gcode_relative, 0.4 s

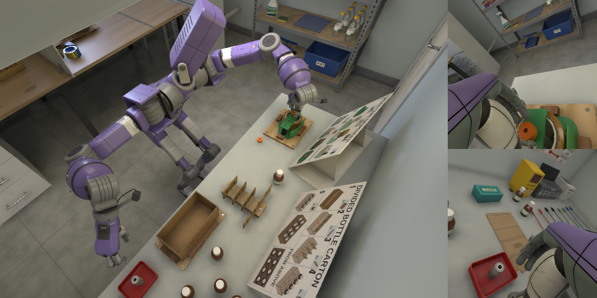R 419 -620 176, 0 -1 -100, 57 -82 0, 40, tips 15 20 125, 23 74 125, 6 74 125, -10 40 66. L 550 276 103, 0 0 -100, 58 -81 0, 33, tips 15 -23 124, 23 -70 126, 6 -71 125, -10 -40 66. Base. Camera 794 -569 935, -38 46 -81, 80 60 -3

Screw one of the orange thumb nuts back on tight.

T2 G91 G1 X0.2 Y-0.3 Z-7.0 A0.0 B0.0 C6.2 S32.6
